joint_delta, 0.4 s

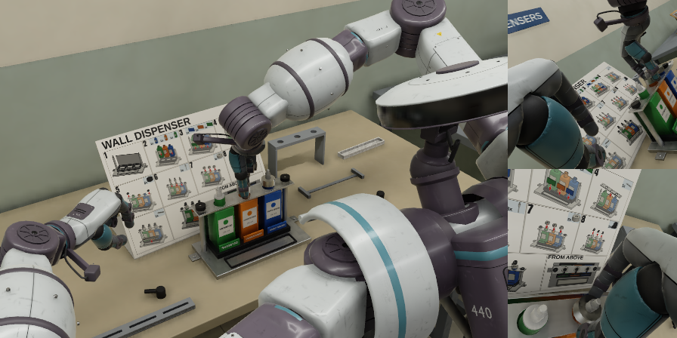R joints 151 8 -106 112 83 -95 131, 614 135 966, -1 -2 -100, 86 -50 0, 21, tips 20 29 153, 22 85 155, 9 56 79. L joints 121 116 -87 125 154 -38 -69, 503 451 1014, 42 -41 -81, -57 57 -59, 4, tips 21 -41 153, 24 -76 155, 8 -54 93. Torso joints 315. Base. Camera -383 575 1671, 77 -36 -52, -43 -90 -2

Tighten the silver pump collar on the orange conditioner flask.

R457633529584351735075501t501500500i500502499m500499507 L499500501500499500501501t500499500i500500500m500500500 B500500500
